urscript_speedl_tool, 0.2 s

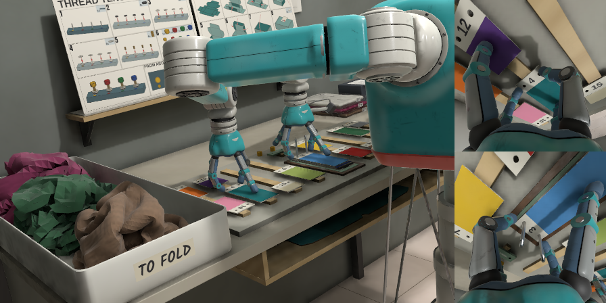R 139 418 1387, 0 100 0, -77 0 -63, 58, tips 0 -36 123, 92 0 112, 0 35 123, -94 0 111. L -46 423 1215, 0 100 1, 77 0 64, 42, tips 0 27 122, 75 0 121, 0 -28 122, -81 0 120. Base. Camera 456, -4 27 96, 99 13 0

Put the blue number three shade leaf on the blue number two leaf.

speedl(in_tool([0.000, 0.000, 0.000, 0.00, 0.00, 0.00]), a=5) # right
rq_move(139) # right
set_thumb([0.000, 0.000, 0.000]) # right
set_index([0.000, 0.000, 0.000]) # right
set_middle([0.000, 0.000, 0.000]) # right
set_ring([0.000, 0.000, 0.000]) # right
speedl(in_tool([0.001, 0.003, -0.026, 0.00, 0.00, 0.00]), a=5) # left
rq_move(200) # left
set_thumb([0.000, 0.000, 0.000]) # left
set_index([0.000, 0.000, 0.000]) # left
set_middle([0.000, 0.000, 0.000]) # left
set_ring([0.000, 0.000, 0.000]) # left
set_base([0.000, 0.000, 0.00])
